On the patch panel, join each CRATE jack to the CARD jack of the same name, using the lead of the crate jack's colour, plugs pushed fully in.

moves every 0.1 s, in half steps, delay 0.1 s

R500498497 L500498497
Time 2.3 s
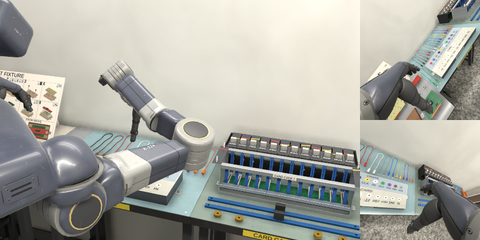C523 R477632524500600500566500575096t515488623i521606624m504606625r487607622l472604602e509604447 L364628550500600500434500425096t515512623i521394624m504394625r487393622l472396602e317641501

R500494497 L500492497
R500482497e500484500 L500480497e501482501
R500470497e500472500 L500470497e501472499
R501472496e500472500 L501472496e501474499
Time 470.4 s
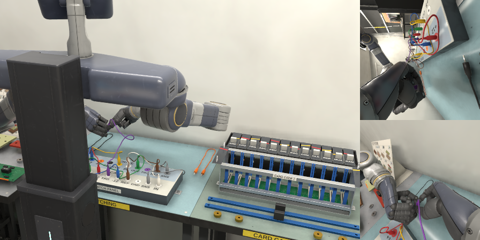C523 R430670616426564480486516598000t514539624i517558625m506544564r490541557l478541552e532629549 L429677615574561527466500594000t517463607i519449608m506456566r490458559l478459553e342642564

hold
Rr499501499
hold
hold
R501498496
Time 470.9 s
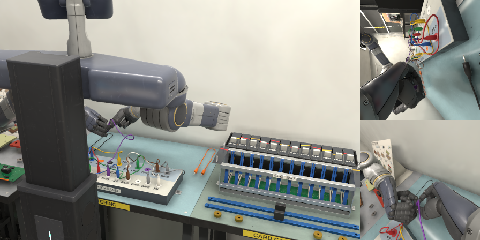C523 R430670616426564480486516598000t514539624i516558625m506545563r490542556l478542551e532629549 L429677615574561527466500594000t517463607i519449608m506456565r490458558l478459553e342642564

hold
hold
Rt505526489i505474488r500501500 Li501503498m500500499
Rt505527488i505473487 Lt500499499i500501499m500500499
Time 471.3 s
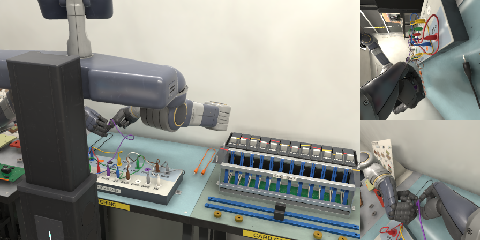C523 R430669616426564480486516598000t513539624i516558625m506545563r490542556l478542551e532629549 L429677615574561527466500594000t517463607i519449608m506456565r490458558l478459553e342642564

Rt505528487i505472486 Lt500501500i500499500m500500501
Lt500503500i500498500m500500501
Lt500504500i500496500
Lt500507501i499490500m500500502r500500502l500500502
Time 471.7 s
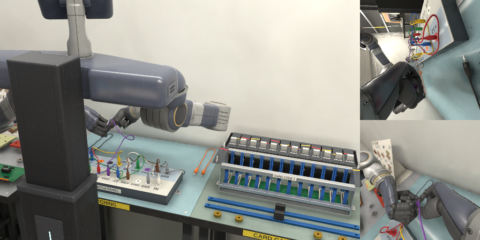C523 R430669616426564480486516598000t513539624i517558625m506545563r490543556l478542551e532629549 L429677615574561527466500594000t517464607i520447608m506456566r490458558l478459553e342642564

Lt500503500m500501505l501502503
Lm500500506r500503504
Li499498500m500500506r500502504l501501503
Ll500501502
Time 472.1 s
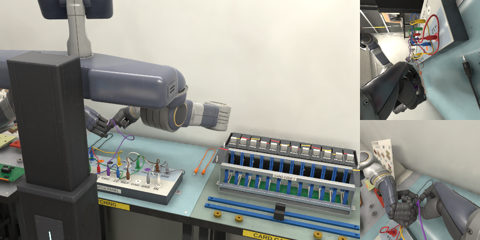C523 R430669616426564480486516598000t513539624i517558625m506545563r490543556l478542551e532629549 L429677615574561527466500594006t517468607i519438608m506456571r490459561l479461556e342642564

L500498497r500500502l500500502
L490490493m500500501r500500502l500500502
L477478489r500500502
L468462484m500500501e476484484
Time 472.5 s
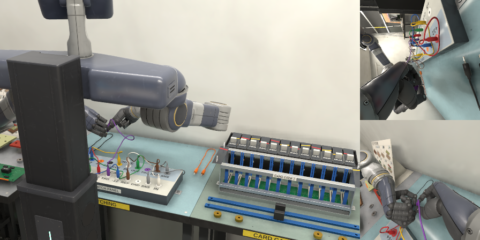C523 R430670616426564480486516598000t513539624i517558625m506545563r490543556l478542551e532629549 L427676614574561527466500594006t517468607i518438608m506456573r490460564l479461558e342642564

L460452483r500500502l500500501e472478483
L468456484e477482486
L477466489
L490482493
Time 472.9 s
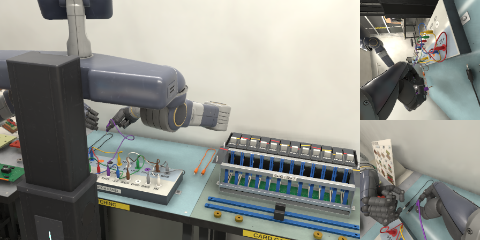C523 R430669616426564480486516598000t513539624i517558625m506545563r490543556l478542551e532629549 L419667611574561527466500594006t517468607i518438608m506456574r490460566l478461559e336638560

hold
hold
hold
hold
R509484486500498497500 L499500499499496504500
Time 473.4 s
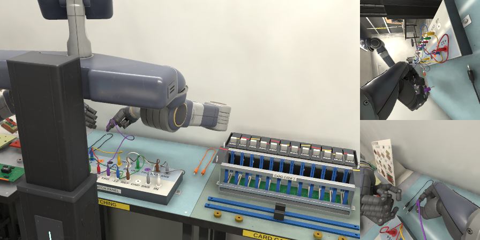C523 R430669616426564480486516598000t513539624i517558625m506545563r490543556l478542551e532629549 L418666611574561527466500594006t517468607i518438608m506456574r490460566l478461559e335637559

R518468476503498494500 L496502501494490511500
R534452463506496489500 L493502504490484518500
R547446448507494487500e551450478 L491504506489478523500
R558460434507496487500 L489506506486476525500
